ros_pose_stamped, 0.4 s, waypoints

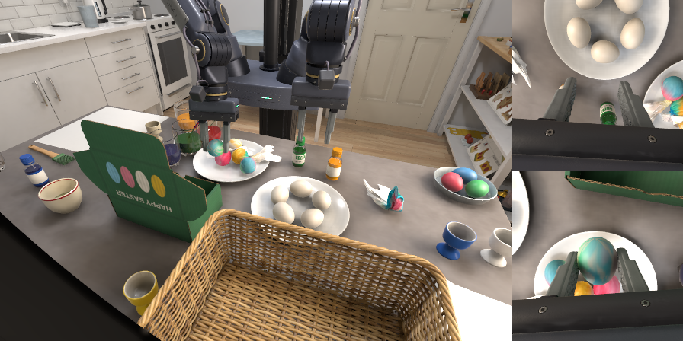R 497 41 110, 20 5 -98, 24 -97 0, 42. L 462 277 171, 5 1 -100, 14 -99 0, 47. Base. Camera 988 353 454, -75 -31 -59, -38 93 -1
right_pose: {position: {x: 0.4969, y: 0.0408, z: 0.1105}, orientation: {x: -0.988, y: -0.118, z: -0.101, w: 0.012}}
right_gripper: {position: 0.0421}
left_pose: {position: {x: 0.4621, y: 0.2765, z: 0.1711}, orientation: {x: -0.997, y: -0.069, z: -0.027, w: 0.002}}
left_gripper: {position: 0.0475}
base: {forward: 0.0000, left: 0.0000, turn_left: 0.000}

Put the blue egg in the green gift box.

right_pose: {position: {x: 0.5905, y: 0.0327, z: 0.1259}, orientation: {x: -0.994, y: 0.005, z: -0.113, w: 0.002}}
right_gripper: {position: 0.0387}
left_pose: {position: {x: 0.4625, y: 0.2767, z: 0.1709}, orientation: {x: -0.997, y: -0.069, z: -0.027, w: 0.002}}
base: {forward: 0.0001, left: 0.0000, turn_left: 0.000}
